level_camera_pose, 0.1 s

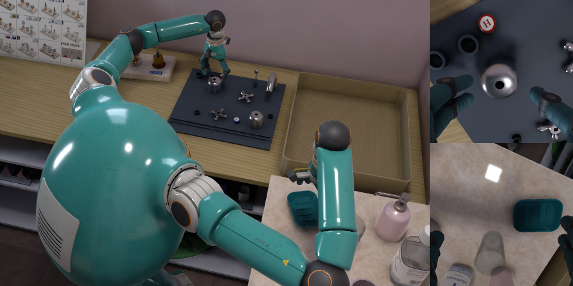R 255 933 677, -1 100 0, -19 0 98, 126, tips 0 -75 146, 12 74 147, -12 74 147. L 14 1105 1393, 1 100 0, 75 0 -66, 63, tips 0 40 145, 12 -39 146, -12 -39 146. Base. Camera 1187, 1 73 68, 100 -1 0
R564733419499600500481500598126t500500500i500500500m500500500 L503776598501600500575500434063t500500500i500500500m500500500 B500500500

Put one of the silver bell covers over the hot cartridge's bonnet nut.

L503781598500600499575499434063
